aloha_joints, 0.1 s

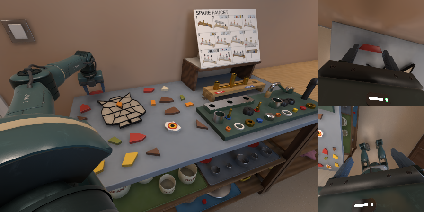R joints 145 20 -104 90 -39 97 -113, 349 -46 352, 0 0 -100, 0 -100 0, 110. L joints 79 83 -82 40 -96 69 -156, 350 811 46, 15 29 -94, 90 -43 1, 70. Torso joints 339. Base. Head 45 34. Camera 92 63 435, 58 58 -57, 71 -71 0
[1.383, 1.441, -1.424, 0.707, -1.677, 1.211, -2.723, 0.64, 2.535, 0.341, -1.816, 1.574, -0.673, 1.696, -1.966, 1.00, 0.339, 0.000, 0.000, 0.000, 0.785, 0.601]

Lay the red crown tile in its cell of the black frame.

[1.423, 1.471, -1.409, 0.890, -1.774, 1.298, -2.510, 0.61, 2.535, 0.340, -1.816, 1.574, -0.674, 1.696, -1.967, 1.00, 0.339, 0.000, 0.000, 0.000, 0.785, 0.601]
